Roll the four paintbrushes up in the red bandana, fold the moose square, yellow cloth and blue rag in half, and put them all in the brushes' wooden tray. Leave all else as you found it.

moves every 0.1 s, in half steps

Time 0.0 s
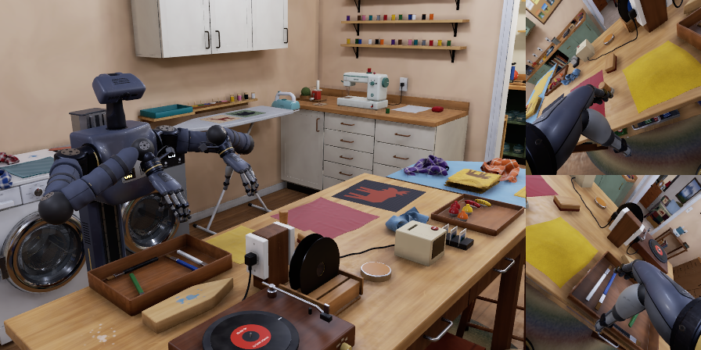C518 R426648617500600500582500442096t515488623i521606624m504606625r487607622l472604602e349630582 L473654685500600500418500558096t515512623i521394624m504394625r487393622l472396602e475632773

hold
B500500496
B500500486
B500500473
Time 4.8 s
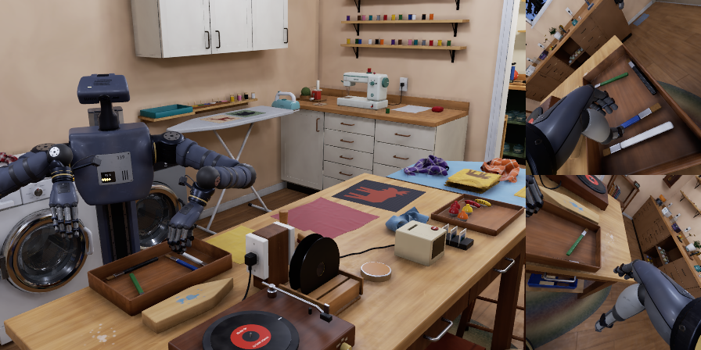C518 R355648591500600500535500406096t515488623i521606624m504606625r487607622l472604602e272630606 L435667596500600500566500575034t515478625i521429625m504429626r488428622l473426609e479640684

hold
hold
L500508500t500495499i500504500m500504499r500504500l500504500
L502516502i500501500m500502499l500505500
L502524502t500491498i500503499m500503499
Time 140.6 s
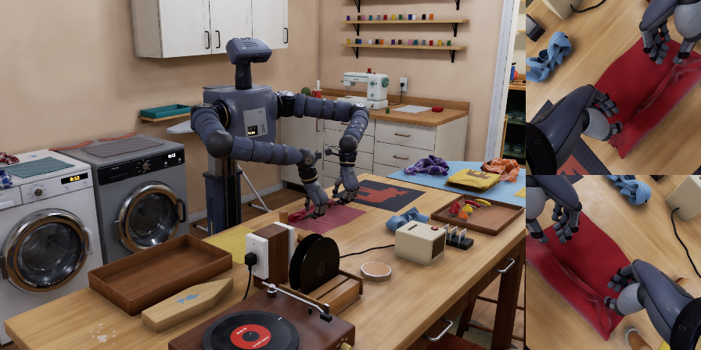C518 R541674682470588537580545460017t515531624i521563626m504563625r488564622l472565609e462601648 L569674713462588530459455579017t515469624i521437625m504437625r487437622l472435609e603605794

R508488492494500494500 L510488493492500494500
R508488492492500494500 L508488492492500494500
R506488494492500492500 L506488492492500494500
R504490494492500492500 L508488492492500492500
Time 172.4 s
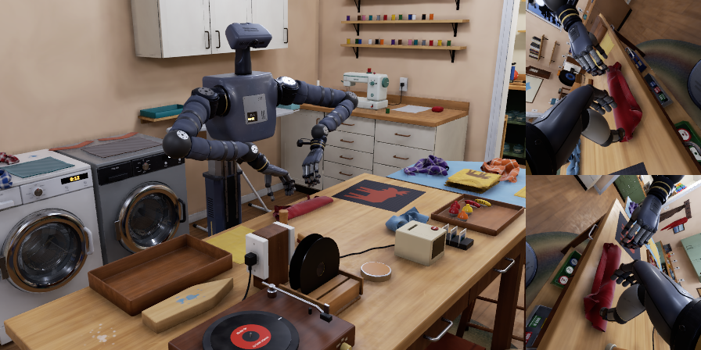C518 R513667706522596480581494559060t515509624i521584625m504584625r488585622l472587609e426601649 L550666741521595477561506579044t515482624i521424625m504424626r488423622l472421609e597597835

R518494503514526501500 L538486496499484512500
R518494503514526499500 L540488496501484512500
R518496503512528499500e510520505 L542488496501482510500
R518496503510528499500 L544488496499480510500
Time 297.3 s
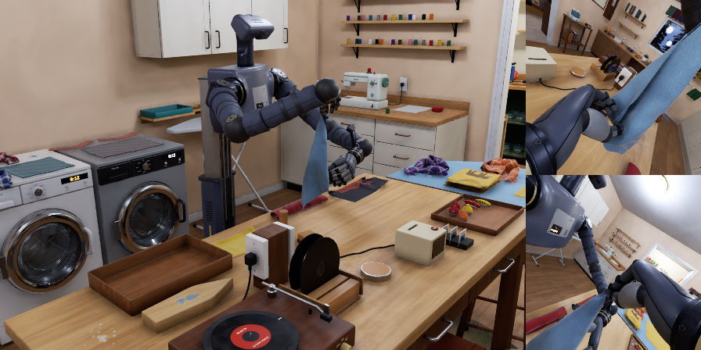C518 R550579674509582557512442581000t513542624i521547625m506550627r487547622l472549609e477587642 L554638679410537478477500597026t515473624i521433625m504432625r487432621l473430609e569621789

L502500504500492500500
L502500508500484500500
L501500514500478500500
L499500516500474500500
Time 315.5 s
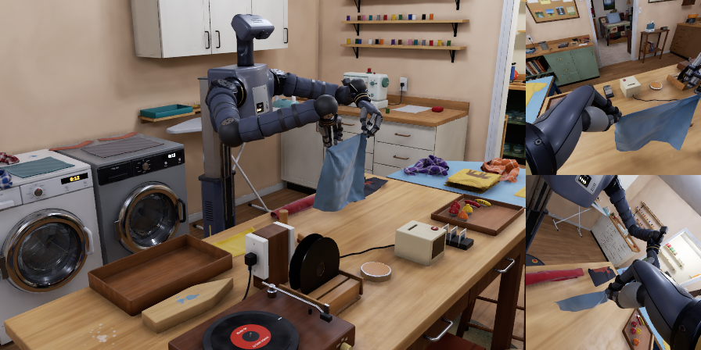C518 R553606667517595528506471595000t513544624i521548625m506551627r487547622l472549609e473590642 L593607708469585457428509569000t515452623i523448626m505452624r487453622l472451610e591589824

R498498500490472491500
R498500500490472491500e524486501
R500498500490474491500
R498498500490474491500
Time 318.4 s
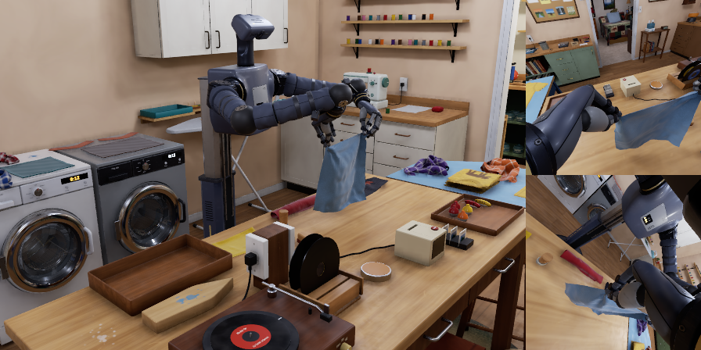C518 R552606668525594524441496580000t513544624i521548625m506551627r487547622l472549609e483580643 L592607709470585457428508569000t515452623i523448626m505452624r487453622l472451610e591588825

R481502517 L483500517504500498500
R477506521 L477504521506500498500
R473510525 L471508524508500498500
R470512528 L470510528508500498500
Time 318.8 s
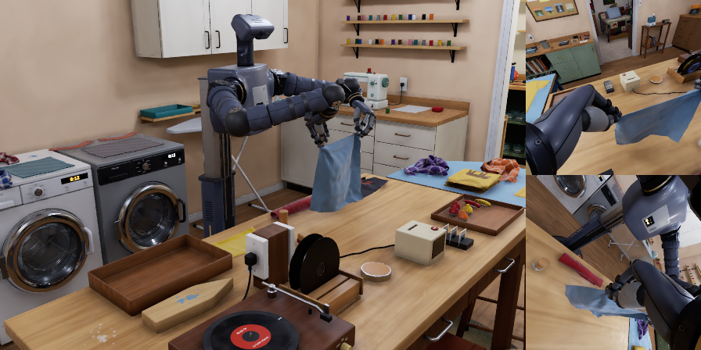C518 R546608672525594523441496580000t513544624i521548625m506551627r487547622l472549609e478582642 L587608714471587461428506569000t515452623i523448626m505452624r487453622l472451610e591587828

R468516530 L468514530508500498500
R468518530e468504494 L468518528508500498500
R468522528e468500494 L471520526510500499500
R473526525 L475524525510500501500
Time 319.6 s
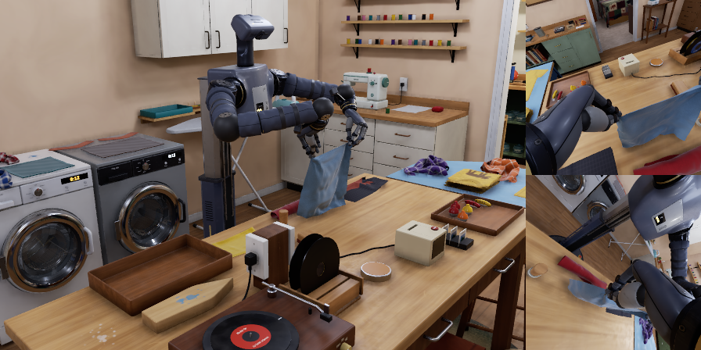C518 R541620677526594523443496582000t513544624i521548625m506551627r487547622l472549609e469585641 L582620719468591472427496569000t515452623i523448626m505452624r487453622l472451610e591590829

R530524472500508500500 L530524472506500504500
R529522474500508500500 L530520472508500502500
R528520471500510500500 L530518472508500500500
R528520471500512500500 L532518472506500498500
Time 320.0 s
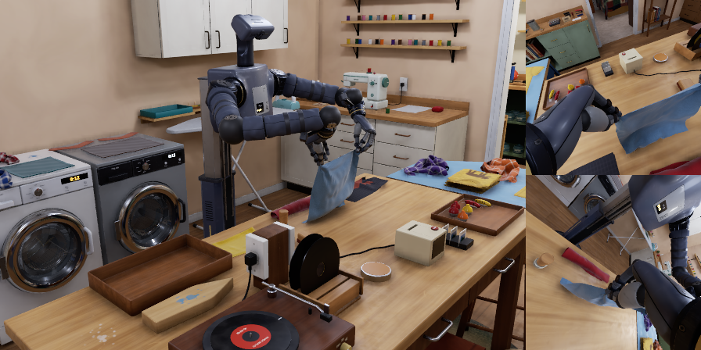C518 R547624672527594521447496585000t513544624i521548625m506551627r487547622l472549609e473587642 L588624713467591477428491568000t515452623i523448626m505452624r487453622l472451610e591591822

R530522472500512500500 L530522472506500498500
R527524473498512500500 L530524472506500498500
R525526475498512500500 L527526473506500500500
R525528475500514500500 L525528475504500500500e498498470
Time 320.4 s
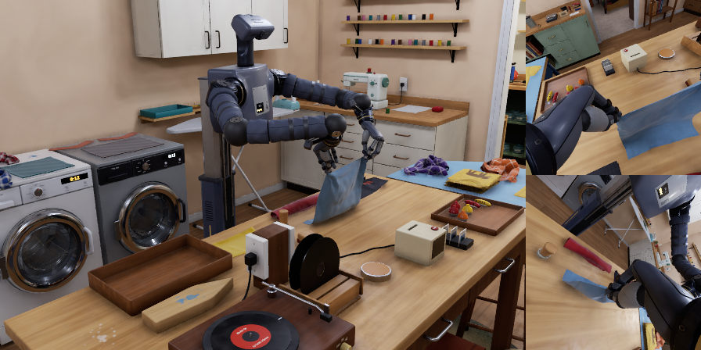C518 R554630665529594519456496590000t513544624i521548625m506551627r487547622l472549609e477589643 L595631706466592482428487568000t515452623i523448626m505452624r487453622l472451610e590592814

R523530475500514500500 L525532477504500498500
R521532477498514500500e508506504 L525532477504500500500
R521534479498514500500e510506505 L523534477502500500500
R521534479500514500500e512506505 L523534479502500498500
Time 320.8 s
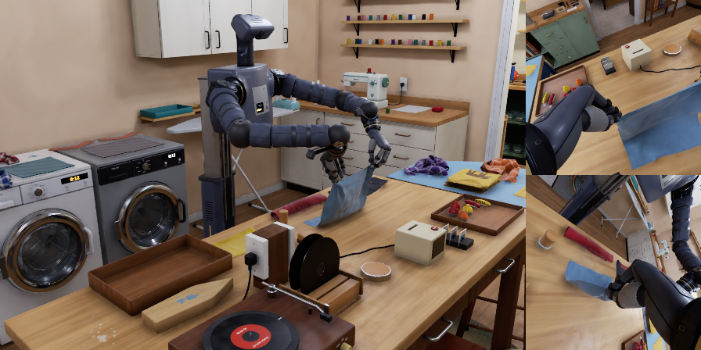C518 R559638660530594515466496594000t513544624i521548625m506551627r487547622l472549609e480591644 L600638701467593484428486568000t515452623i523448626m505452624r487453622l472451610e589593807

R521534479500514498500 L521534481502500496500
R521534481498514498500 L519532481500500496500
R517532485500512500500 L519530485500500494500
R513528487500510500500 L515528487498500494500
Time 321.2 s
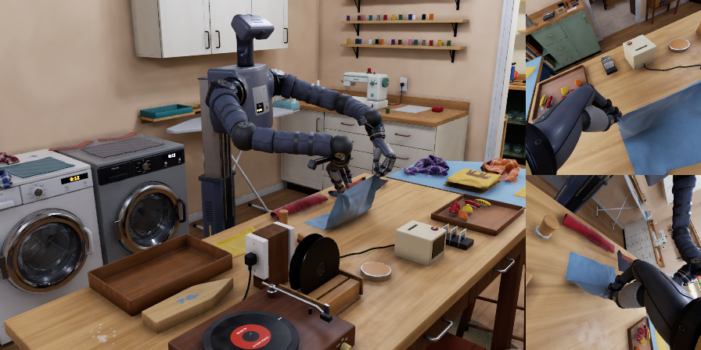C518 R564645656532594512475496597000t513544624i521547625m506552627r487547622l472549609e483594646 L605645697470594485428488568000t515452623i523448626m505452624r487453622l472451610e587595801

R513524489498508500500 L513524489498500496500
R510520493500506500500 L509520490498500496500
R506514494500504500500 L506514494498500496500
R504510496500504500500 L504510496498500496500
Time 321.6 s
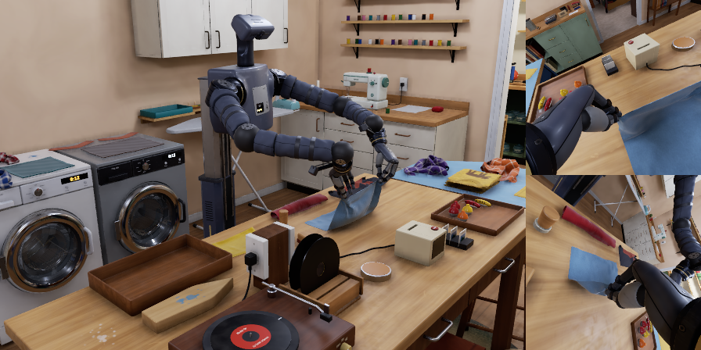C518 R566649654532594511479496598000t513544624i521546624m506552627r487547622l472549609e485596647 L607649695472595484428491568000t514452623i523448626m505452624r487453622l472451610e586598799

R504504498
L498502500
R500498500
L500500500
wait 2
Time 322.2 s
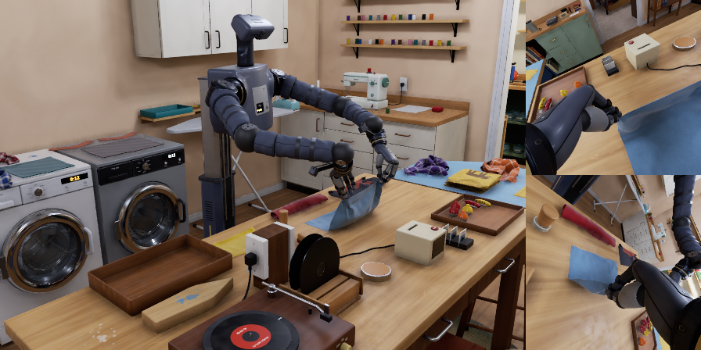C518 R566650654532594511480496598000t513544624i521546624m506552627r487547622l472549609e485596647 L607650695473595483427491568000t514452623i523448626m505452624r487453622l472451610e586598799

hold
hold
R494502506498500500500 L494502506498500498500
R489504511 L487504511496500496500
R483506519496500502500 L481506519494500492500
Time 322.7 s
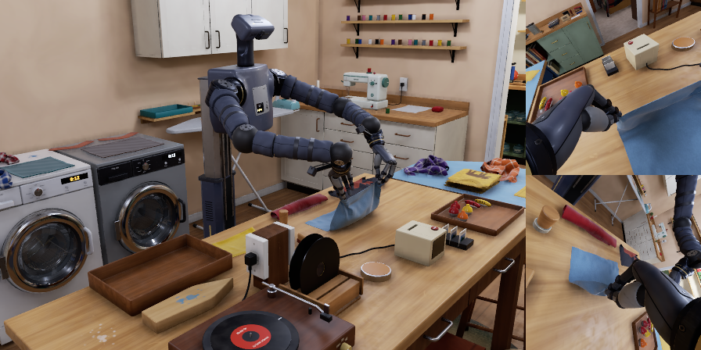C518 R565650655532594509480497598000t513544624i521546624m506552627r487547622l472549609e483596647 L605651696475595482427494568000t514452623i523448626m505452624r487453622l472451610e586599801

R477508525494500502500 L477508525493500490500
R470512530494500502500 L472514531493500488500
R468514532494500502500 L468516534493500486500
R468518532494500502500 L466516534491500485500e497520548
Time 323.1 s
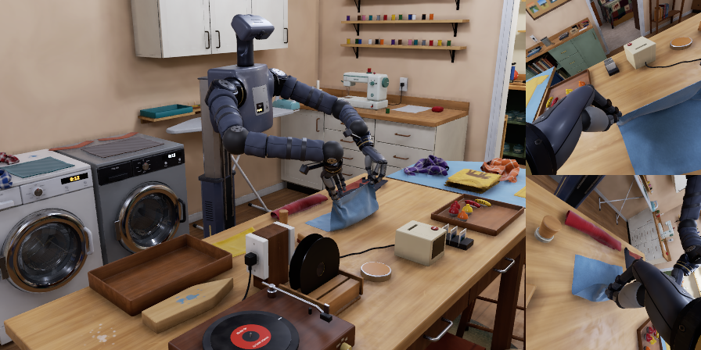C518 R558653662531595505480502598000t513544624i521546624m506552627r487547622l472549609e476597645 L599654703486596476427506568000t514452623i523448626m505452624r487453622l472451610e586603811

R468518532492500504500 L466518534491500485500
R468518532490500503500 L466520534493500486500
R470518534490500501500e474492493 L466520534493500486500
R470520532492500502500 L466520532493500486500
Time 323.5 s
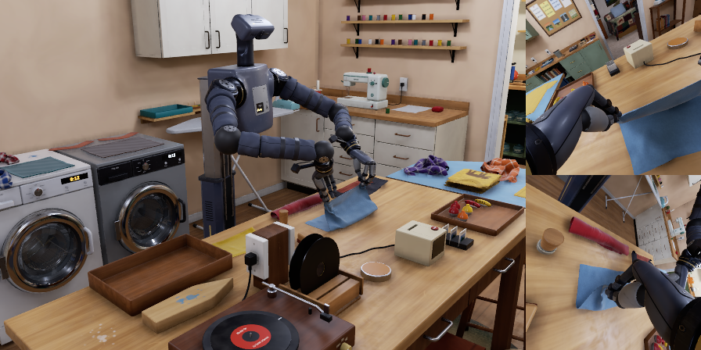C518 R551658669529596497480509598000t513544624i521546624m506552627r487547622l472549609e469596643 L592658710497595470429519567000t514452623i523449626m505452624r487453622l472451610e584609821

R470522530490500503500 L468524532493500488500
R472526531490500503500 L470528528493498488500
R474530529490502503500 L472530529495498486500
R477532527492502504500 L473534525495498488500e479530525
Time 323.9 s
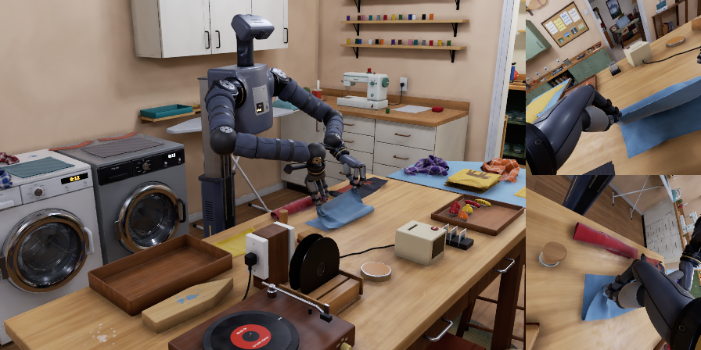C518 R546663674527596490480515597000t513544624i521546624m506552627r487547622l472549609e465597643 L587663716506594466430528566000t514452623i523449626m505452624r487453622l472451610e579617829

R479534523492500504500 L477538523495498488500
R481538521492500504500 L477538521495500488500
R483538519492500504500 L479538519497500490500
R485536517492502504500 L483538517496498492500
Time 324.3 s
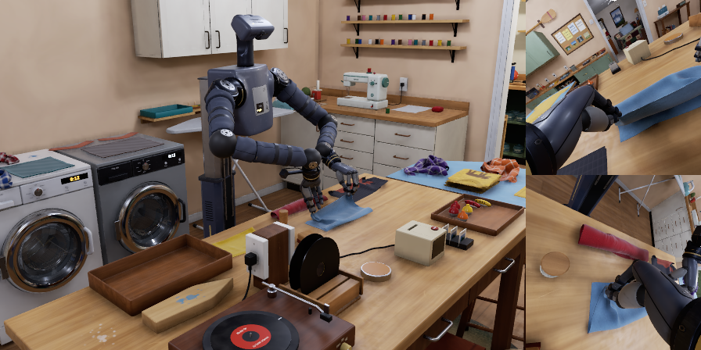C518 R541672679524596483481522596000t513544624i521546624m506551627r487547622l472549609e465599644 L581672721515591462433537564000t514452623i523449626m505452624r487453622l472451610e573624833

R487534513494502504500 L485536513496498492500
R491530510494500504500 L489530509498498492500
R494526506 L492526508500498494500
R496518504498500502500 L494520504
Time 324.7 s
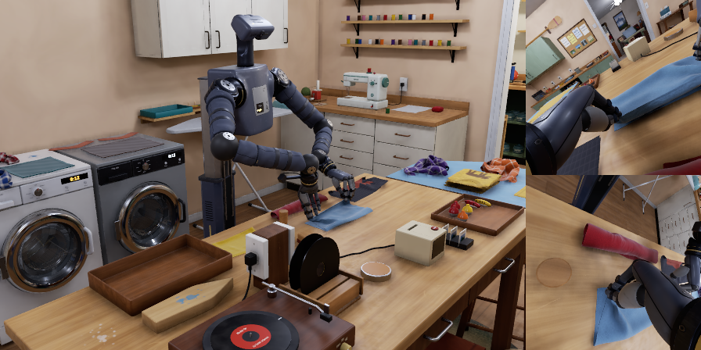C518 R539678681522595480480525595000t513544624i521546624m506551627r487547622l472549609e466602645 L579678723520590462434541563000t514452623i523449626m505452624r487453622l472451610e568629835

R498512504 L496514502500500498500e496502500
R500508502 L500506502e500498500
hold
R500500500
hold
Rt506532482 Lt505470483i496521490
Rt505520490i499496498m498493495r500506501l499506501 L500502500t503482491i497511496m500500499r499494501l499495501
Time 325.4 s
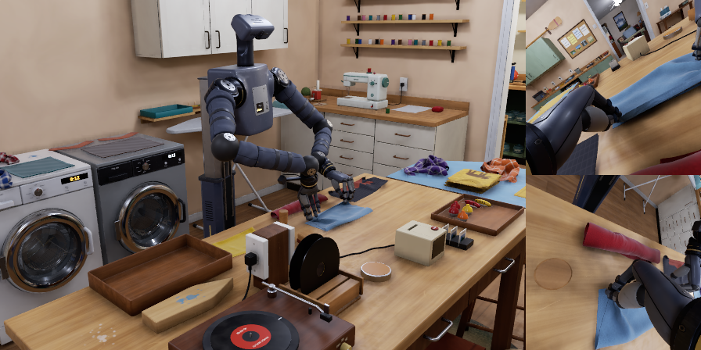C518 R539680681522595479480525595000t513544624i521546624m506551627r487547622l472549609e466603645 L579680723521590462434542563000t514452623i523448626m505452624r487453622l472451610e568630835

R500502500t503497498i501512502m498511500r499514501l498516501 Lt502507499i499495499m499487501r499485501l497485501
Rt503481501i500522502m499518499r499521500l499523500 L500502500t502520502i500482500m500480503r499478500l500479500
Rt502475502i500521501r500516500l501518499 Lt502527502i500483499m500484502r501484500
Ri499515500m500513499r501508499 Lt502524501i499482499m500488500r501492499
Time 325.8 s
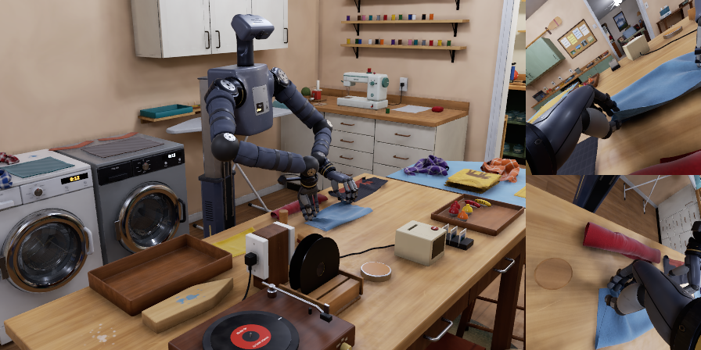C518 R539680681522595479480525595022t515529624i522565626m504567626r486567622l471571610e466603645 L579681723521590462434542563020t515469625i522434626m504434626r487433622l471431610e568630835

Rt500491500i499508499m500508499r501506499l501504499 Lt500511500i499492500r501494499l501494499
R500498500t500498500i499506499m500506499 L498498502i499497500l501496499
R500492500500502500500 L500494502t499504500r500497500
R498482500502504502500 L500484502
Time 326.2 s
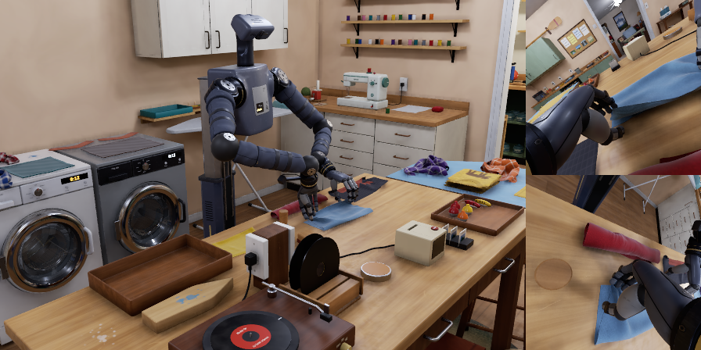C518 R539680681522595479480525595038t515521624i521573625m504575625r487572621l472574609e466603645 L579680723521590462434542563036t516478624i521427625m504428625r487427621l472426609e568630835

R498472498504508506500m500499501 L500472502502500502500t499501500
R498460498506512508500i501499500m500497501 L500462506506500506500t500499500
R498454500508516508500i501498500 L503458510508500508500e528470504
R500460506510524507500 L505462520508500508500e528466510
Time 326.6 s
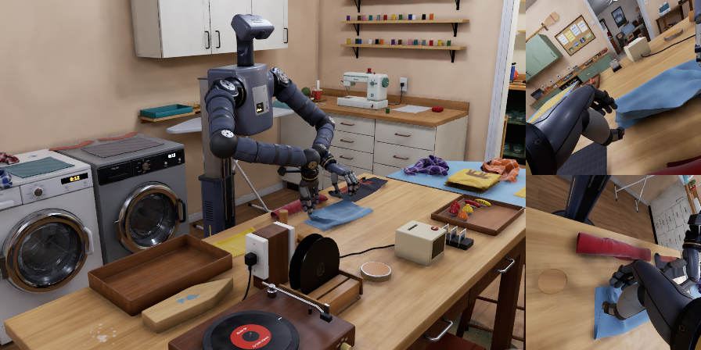C518 R538671681515597482488520597037t515521624i521573625m504573626r487573621l472575609e465600644 L579672725517592465433537564037t515480624i521427625m504428625r487427622l472425609e572625836

R503466510510528507500 L508468529510498509500t500499500
R507472518508530504500 L512474537510498507500
R513478523506532502500e500492498 L518478543508498504500
R515482527506532502500e504492498 L523480549508498504500
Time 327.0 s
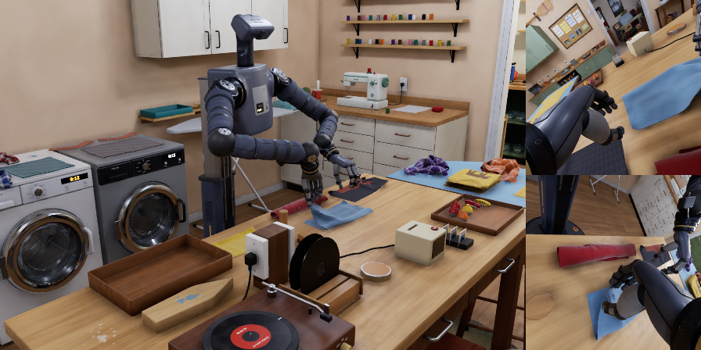C518 R539665685508599485510514598037t515521624i521572625m504573626r487573621l472575609e464598643 L581666733513595471430529565036t515479624i521427625m504428625r487427622l472425609e575618842

R518482529506532502500 L525482551508498504500
R520486531506532502500 L525486551508498504500
R520488531506532500500 L525488551508498502500
R520490533504532500500 L523490551508498502500
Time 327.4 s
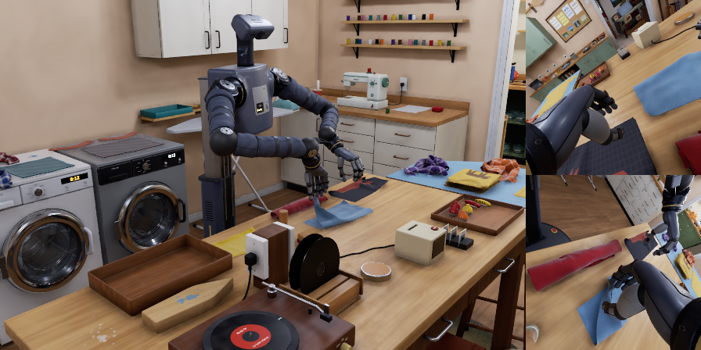C518 R543662692503599488534510593037t515521624i521572625m504573626r487573621l472575609e465598643 L587663745511597477428523565036t515479624i521427625m504428625r487427622l472425609e576611852

R520490535504532500500 L523492551506496502500
R520492535504532500500 L523494549506496502500e500464538
R518494533504532500500 L521496547508498502500
R518498535504532498500 L520496545506500502500
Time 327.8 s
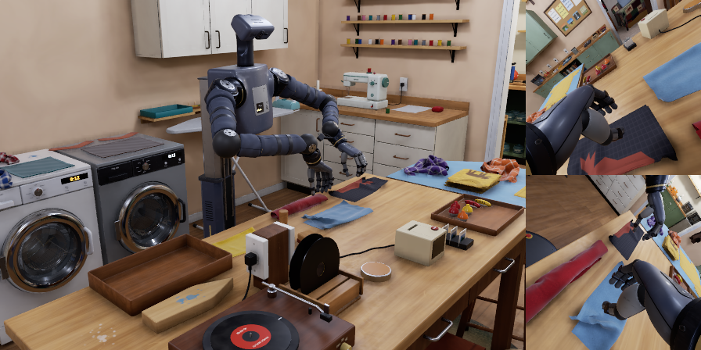C518 R548660699500600491556508582037t515521624i521572625m504573626r487573621l472575609e468600644 L592662756509598482426519565036t515479624i521427625m504428625r487427622l472425609e576604860

R518500535504532498500 L520498543506500502500
R514500535504532500500 L518500543506498502500
R514500537504532500500 L518500543506498502500
R516500537502532498500 L518500541504498502500
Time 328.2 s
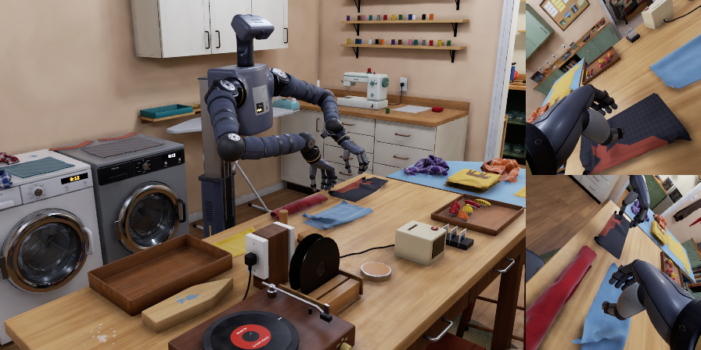C518 R551660707498600494575505566037t515521624i521572625m504573626r487573621l472575609e471604646 L596661766508599486425515565036t515479624i521427625m504428625r487427622l472425609e573598867

R516500539504532498500 L518500541504498502500
R516500541504532498500 L516502541504500502500
R514502541502532500500 L516502539504500502500
R514502541502532498500 L514502539504498502500
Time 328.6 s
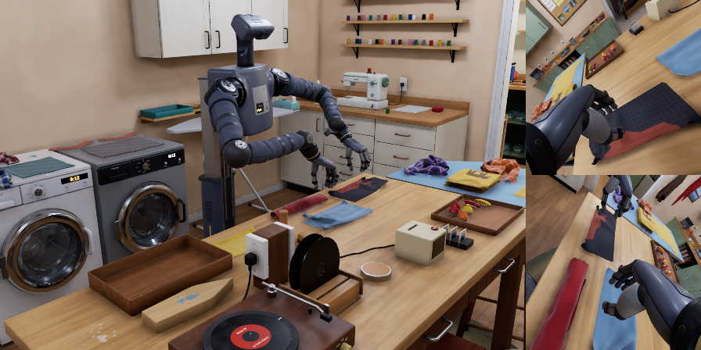C518 R555660716498600497589503546037t515521624i521572625m504573626r487573621l472575609e476611651 L599662775506599489425512565036t515479624i521427625m504428625r487427622l472425609e570594873

R514502543504532498500e531532528 L514500539504498502500
R516500543502532498500e534534532 L514500537504500502500
R516500543502532498500e534538540 L514502537504500502500
R516502545502532498500 L514502537504500502500
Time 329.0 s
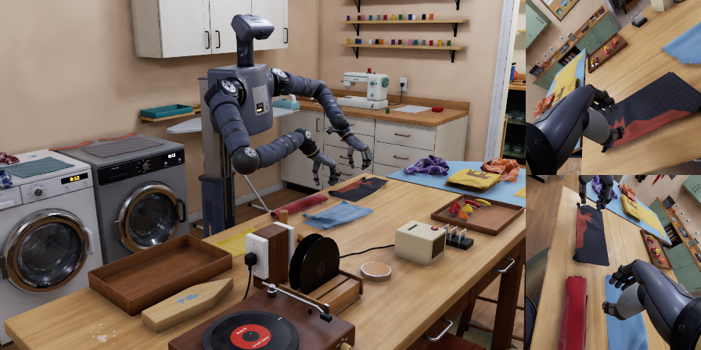C518 R558661726499600500597501523037t515521624i521572625m504573626r487573621l472575609e483619658 L602662783504600492424508565036t515479624i521427625m504428625r487427622l472425609e567589878

R514502543500532498500 L512502535504500502500
R514502543500532500500 L512502533
R516504543500532500500 L512502531504500500500
R516504541500532500500 L510502529504500502500
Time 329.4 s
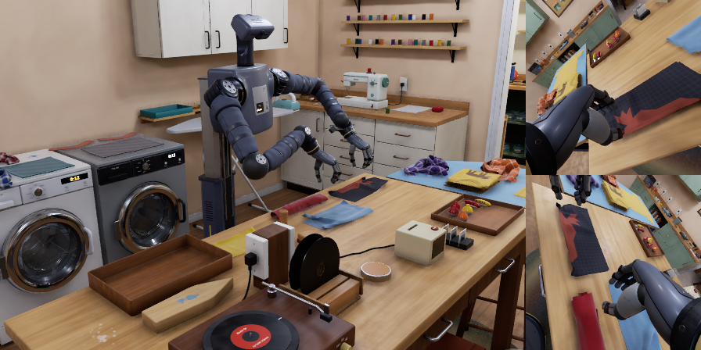C518 R561661736499600500600501498037t515521624i521572625m504573626r487573621l472575609e491628670 L605663791503600495424506565036t515479624i521427625m504428625r487427622l472425609e565586882

R516502541500532500500 L509502527504500502500
R516504541500532500500 L511504527
R516506541500530500500 L511504527502500500500
R518508541498530500500e537514562 L509506527502500502500
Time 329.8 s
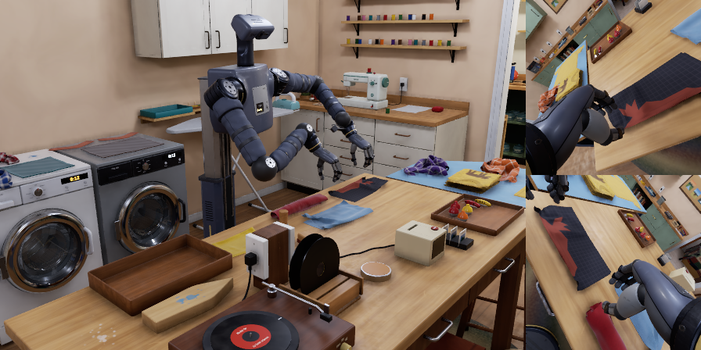C518 R565662745499600501596501474037t515521624i521572625m504573626r487573621l472575609e499634684 L607663797502600497424504565036t515479624i521427625m504428625r487427622l472425609e562583884

R516508541498532500500 L507506524504500502500
R516508541500532500500 L507506522
R516510539500530500500 L507506520
R514508533500526500500 L505506518502500502500
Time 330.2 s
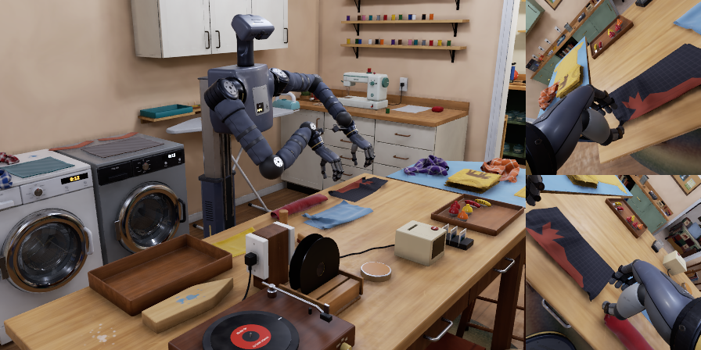C518 R569664754499600500587501451037t515521624i521572625m504573626r487573621l472575609e505636699 L609665802501600499424502565036t515479624i521427625m504428625r487427622l472425609e561582886

R510508529500522500500e524494541 L503506514
R511506525500520500500e526488529 L503504510
R509506519500516500500e523488525 L504504508502498500500
R507504514500512500500e517490517 L502504506
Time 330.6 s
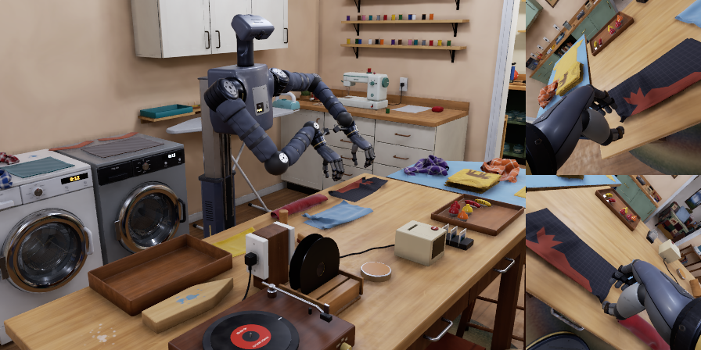C518 R571666759499600501579501438037t515521624i521572625m504573626r487573621l472575609e510635707 L610666805500600500424500565036t515479624i521427625m504428625r487427622l472425609e560582886

R503502510500508500500e513490511 L500502504
R502500506500504500500 L500500502
R500500502
hold
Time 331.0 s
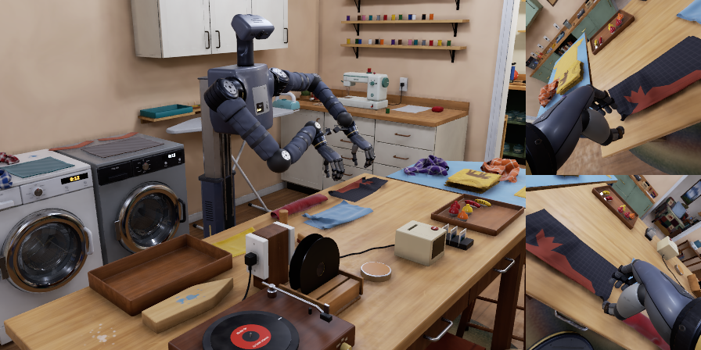C518 R572666761499600500576501435037t515521624i521572625m504573626r487573621l472575609e512633709 L610666806500600500423500564036t515479624i521427625m504428625r487427622l472425609e560581886

hold
hold
R500504498500502500500t500504500i500497501m500495500r500496500l500496500e502496496 L502504496500502500500t500497500i500504500m500504500r500504500l500504500
R500510496500504500500t500505500e506494492 L506510492t500496500
R500518492500504500500t500501500i499500500m500499500e504496492 L509518486500504502500t500496500i500504500
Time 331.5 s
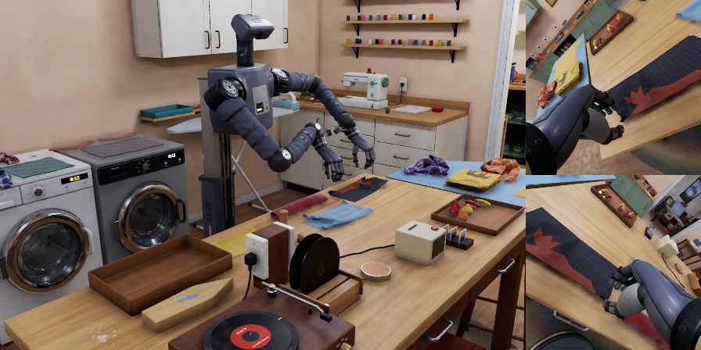C518 R572668760500600500575501434030t515525624i521570626m504568626r487569621l472571609e512633708 L611668805500600500424500565030t515476624i521431625m504431625r487431622l472429609e561582885

R500524492500506500500t500507499i500496499m500498499e502496492 L511524483t500493499i500503499m500502499
R502530494t500501500i500498500m500499500r500499500e504492492 L511530485502504500500t500499500i500501500m500501500r500501500l500501500
R500536496500504500500i500498500m500499500e507492490 L507536490t500496500i500503500m500502500
R500536498e502498494 L502538496t500502501i500498501m500499501
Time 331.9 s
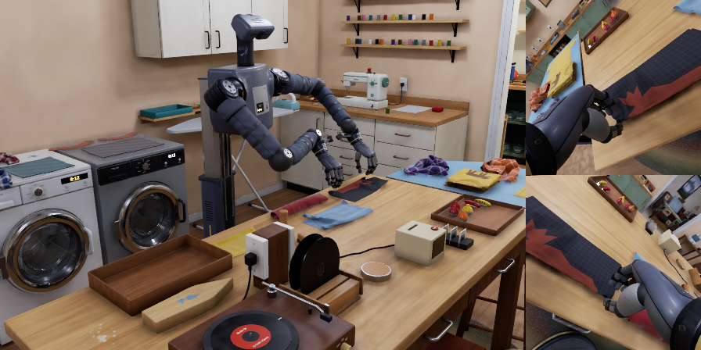C518 R572675759500600500572501431027t515526624i521568625m504568625r487568621l472571609e513631706 L613675802499600501426499567023t515472624i521434625m504433625r487432621l472430609e565587881

R500532500 L500534498i500499500m500499500
R498528500 L500528498
R498524500 L500524500
R500518500 L498516500
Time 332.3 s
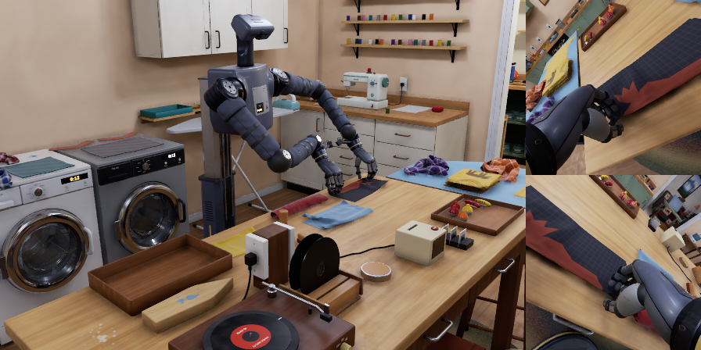C518 R572681759499600500572501431027t515526624i521568625m504568625r487568621l472571609e512633707 L613681802499600501426499567027t515474625i521432625m504432625r487432621l472430609e566590879

R500514500 L500512500e506498494
Le504498496
L500502500
hold
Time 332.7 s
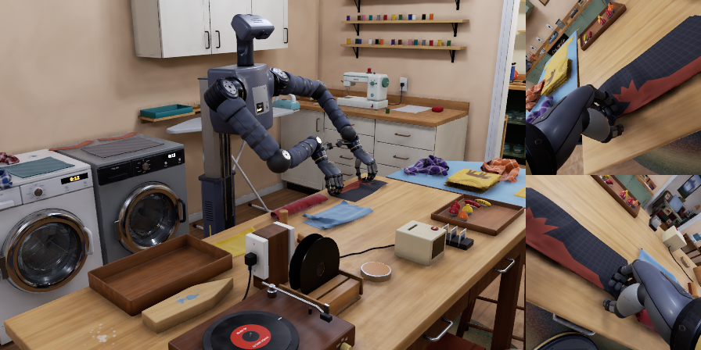C518 R572682759500600500572501431027t515526624i521568625m504568625r487568621l472571609e511633707 L613682802500600501426499567027t515474625i521432625m504432625r487432621l472430609e566590879

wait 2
Rt500502500i500498500m500497500r500498500l501497500 Lt500497500i500501501m500502501r500502500l500502500
R500502500t500505500i500495500m500495500r500496500l501495500 L500502500500500500500t500494500i500504500m500505500r500505500l500505500
Rm500495500r500496500l500495500 Li500505500m500505500l500505500
Rt500505500i500495500m500495500r500496500l500495500 Lt500495500i500506500m500506500r500505500l500505500
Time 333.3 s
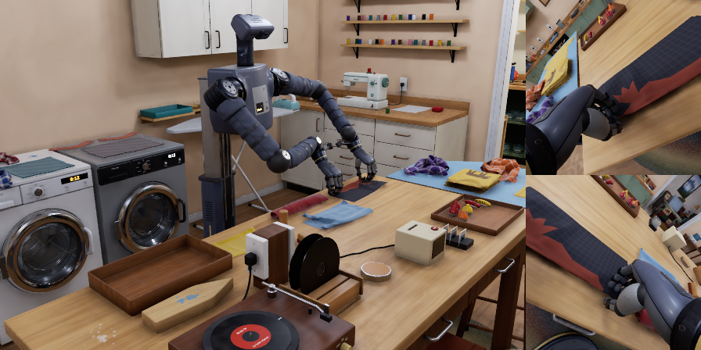C518 R572682759500600500572500431019t515530624i521564625m504563625r487565621l473566609e511633707 L613682802500600501426499567019t515469625i521435625m504436625r487436621l472434609e566590879

Rt500504500i500495500m500495500r500496500l500495500 Lt500495500i500505500m500505500r500505500l500505500
Rt500504500i500495500m500495500r500496500l500495500 L498502502500500500500t500495500i500505500m500505500r500505500l500505500
Rt500504500i500495500m500495500r500496500l500495500 Lt500495500i500505500m500505500r500505500l500505500
Rt500504500i500495500m500495500r500496500l500495500 L500502500t500495500i500505500m500505500r500505500l500505500
